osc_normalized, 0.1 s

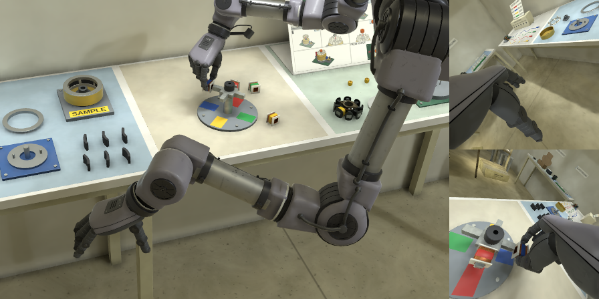R 449 -409 82, 0 0 -100, 51 86 0, 9, tips 14 29 124, 22 62 125, 5 45 63, -12 43 56, -28 40 51. L 518 346 188, 0 0 -100, -100 0 0, 96, tips 15 12 123, 26 -105 124, 5 -106 125, -16 -106 122, -40 -102 103. Base. Camera 248 1218 1131, 7 -78 -62, -99 -13 5

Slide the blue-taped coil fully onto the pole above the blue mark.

[0.000, 0.000, 0.000, 0.000, 0.000, 0.000, 1.00, 0.000, -0.006, 0.000, 0.000, 0.006, 0.006, 0.000, 0.000, 0.000, 0.000, 0.000, 0.000, 0.000, 0.000, 0.000, 0.000, 0.000, 0.000, 0.000, 0.000, 0.000, -1.00, 0.000, 0.000, 0.000, 0.000, 0.000, 0.000, 0.000, 0.000, 0.000, 0.000, 0.000, 0.000, 0.000, 0.000, 0.000, 0.000, 0.000, 0.000]
